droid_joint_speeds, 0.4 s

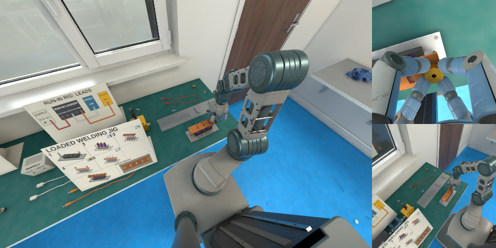R joints 75 -62 8 136 0 36 134, 365 -224 101, 0 0 -100, -85 -53 0, 22, tips 0 -21 157, 21 0 157, 0 21 157, -21 0 157. Torso joints 538. Base. Head -23 57. Camera 3 136 767, 50 -21 -84, -39 -92 0

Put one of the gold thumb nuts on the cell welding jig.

[-0.11, 0.13, -0.05, 0.07, 0.01, -0.02, 0.81, 0.81, 0.000, -0.019, 0.003, 0.023, 0.000, 0.007, 0.000, 0.025, 0.007, -0.026, 0.000, 0.007, 0.000, 0.000, 0.000, 0.000, 0.00, 0.00]
